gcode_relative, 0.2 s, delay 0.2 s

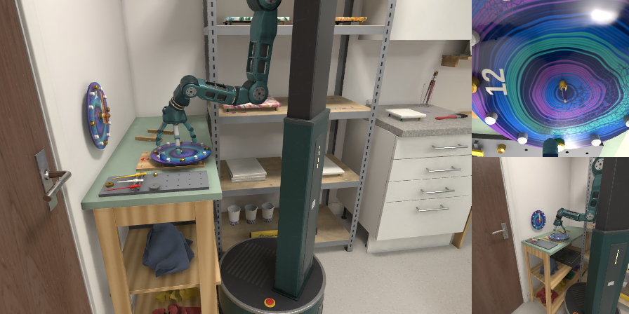R 327 248 925, 0 0 -100, -97 -23 0, 148, tips 0 -84 153, 73 42 153, -72 42 153. Base. Camera -448 1109 1330, 47 -80 -38, -86 -50 0

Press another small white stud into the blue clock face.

G91 G1 X-7.9 Y-3.0 Z-13.7 A-1.1 B4.6 C0.1 S147.8
